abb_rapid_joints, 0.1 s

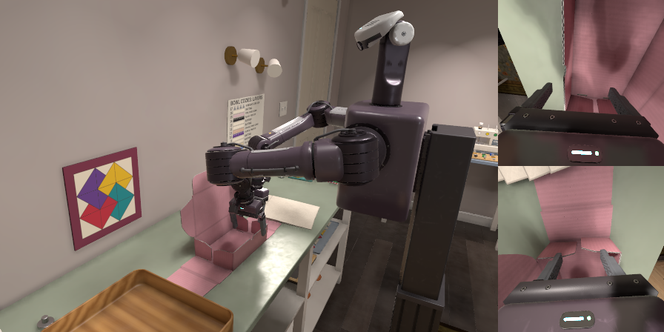R joints 89 32 -112 90 -60 2 59, 522 -118 903, 1 13 -99, -100 2 -1, 73. L joints 80 15 -101 83 -65 -1 67, 481 -31 903, -6 -21 -98, 100 -1 -6, 110. Torso joints 811. Base. Camera -38 935 1517, 46 -83 -32, -87 -49 4
T_ROB_R: MoveAbsJ [89.3,31.7,-111.9,89.5,-60.3,2.0,59.2], vmax, fine, tool0;
T_ROB_R: g_MoveTo 73.2;
T_ROB_L: MoveAbsJ [80.5,14.7,-100.7,82.6,-65.4,-0.5,67.0], vmax, fine, tool0;
T_ROB_L: g_MoveTo 109.7;
Set_torso [810.8];
Set_base [0.0,0.0,0.0];

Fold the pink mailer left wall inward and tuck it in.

T_ROB_R: MoveAbsJ [88.2,31.0,-112.6,88.2,-59.8,1.8,58.7], vmax, fine, tool0;
T_ROB_R: g_MoveTo 73.9;
T_ROB_L: MoveAbsJ [83.4,19.7,-98.9,87.4,-69.1,0.4,73.7], vmax, fine, tool0;
T_ROB_L: g_MoveTo 69.7;
Set_base [0.1,0.0,0.0];
